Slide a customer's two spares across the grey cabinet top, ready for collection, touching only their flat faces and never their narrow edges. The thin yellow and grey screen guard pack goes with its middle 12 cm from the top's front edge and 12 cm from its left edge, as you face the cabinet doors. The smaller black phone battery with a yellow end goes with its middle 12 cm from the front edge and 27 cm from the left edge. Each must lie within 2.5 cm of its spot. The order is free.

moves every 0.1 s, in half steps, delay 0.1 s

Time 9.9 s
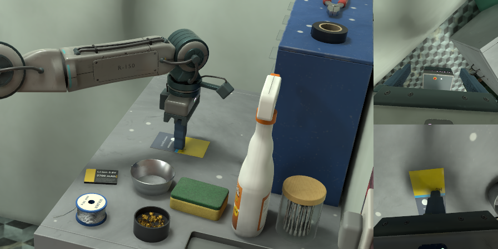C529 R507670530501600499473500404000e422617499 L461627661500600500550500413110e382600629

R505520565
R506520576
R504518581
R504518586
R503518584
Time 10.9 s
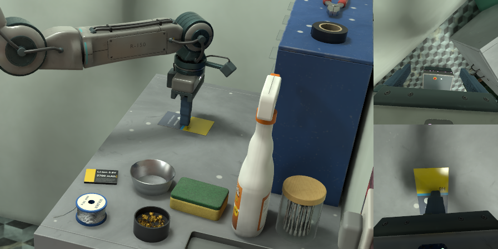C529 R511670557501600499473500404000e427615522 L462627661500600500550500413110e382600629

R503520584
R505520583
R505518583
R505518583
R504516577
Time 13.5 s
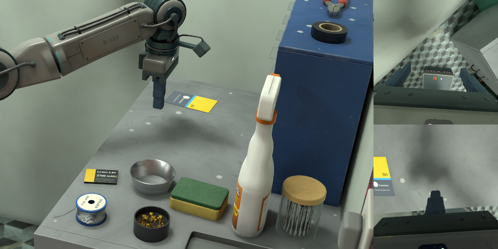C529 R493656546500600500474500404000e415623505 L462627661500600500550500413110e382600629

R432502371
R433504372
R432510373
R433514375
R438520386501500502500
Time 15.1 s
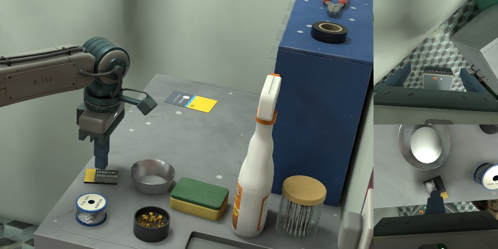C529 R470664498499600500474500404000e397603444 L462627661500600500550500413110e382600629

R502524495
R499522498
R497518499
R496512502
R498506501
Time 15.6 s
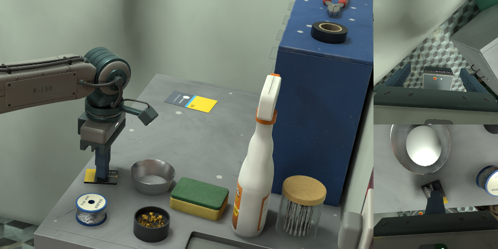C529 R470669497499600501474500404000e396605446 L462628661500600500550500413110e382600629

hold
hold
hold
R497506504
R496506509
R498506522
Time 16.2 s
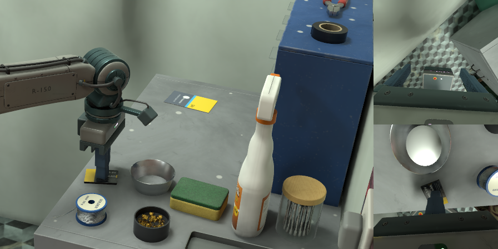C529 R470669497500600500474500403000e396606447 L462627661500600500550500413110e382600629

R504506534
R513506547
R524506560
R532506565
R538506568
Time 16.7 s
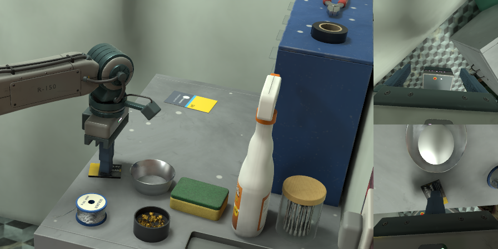C529 R472669504500600500474500404000e396612454 L462627661500600500550500413110e382600629

R540506567
R542506568
R541506566
R541508566
R541508566
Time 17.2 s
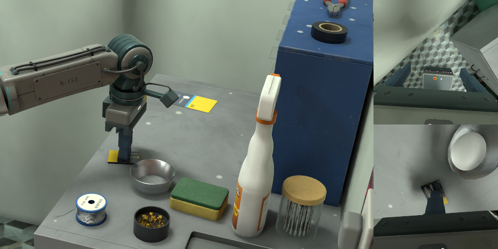C529 R481669517500600500474500404000e402620472 L462627661500600500550500413110e382600629

R543508565
R543508565
R545508565
R545508565
R545508565
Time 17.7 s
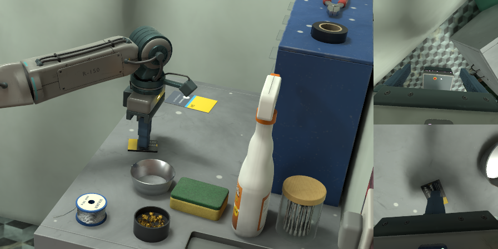C529 R489669530500600500474500404000e409623490 L462627661500600500550500413110e382600629

R545508565
R545508565
R541508562
R538508555
R530510545
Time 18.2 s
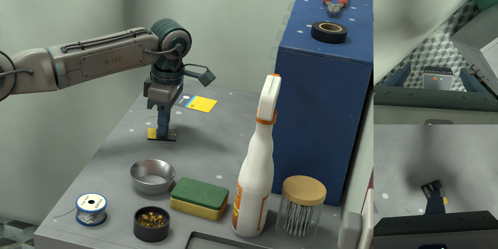C529 R499669542500600500474500404000e417622505 L462627661500600500550500413110e382600629

R523510535
R515510524
hold
hold
hold
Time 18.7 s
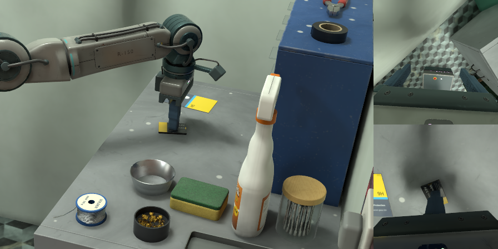C529 R504669549500600500474500404000e421620513 L462627661500600500550500413110e382600629

hold
R496492502
R496472500500500500540 L500500500
R490454498500500496540
R482436496497500490540
R464422492496500484540
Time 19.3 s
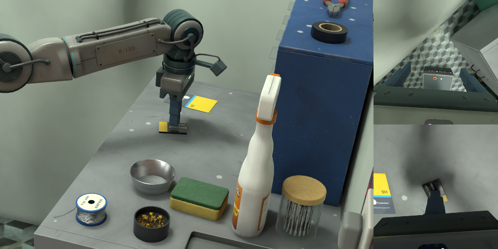C529 R504665549501600500474500404000e421620513 L463628661499600500550500413110e382600629

R450412490493500479540
R434412487492500477540
R424416483492500475540
R414426482493502474540
R408436480493502474535
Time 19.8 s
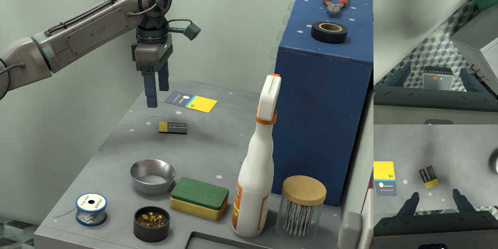C529 R493649547516599496474500403086e412625507 L462628661500600500550500413110e382600629

R406450479492502477500
R411464481494500480500
R426478484494500485500
R444486488496500488500
R468494494
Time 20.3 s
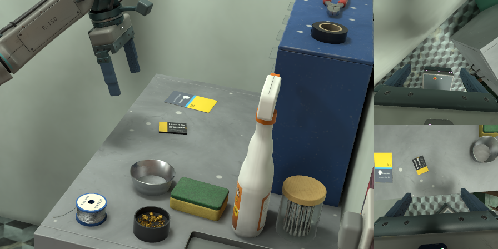C529 R476641543530595492473501404110e396631501 L462627661500600500550500413110e382600629

R483496498498500496500
hold
hold
hold
hold
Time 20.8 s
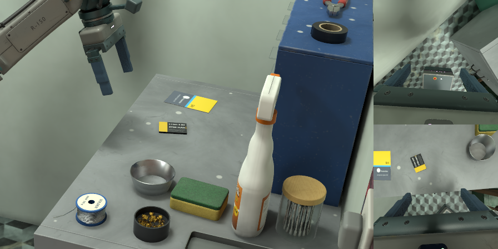C529 R473640542533594491473500404110e391632500 L462628661500600500550500413110e382600629

hold
hold
hold
hold
hold
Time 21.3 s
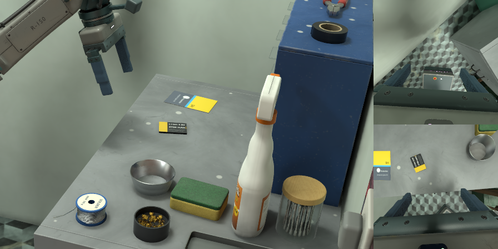C529 R473640542533594491473500404110e391632500 L462628661500600500550500413110e382600629

done
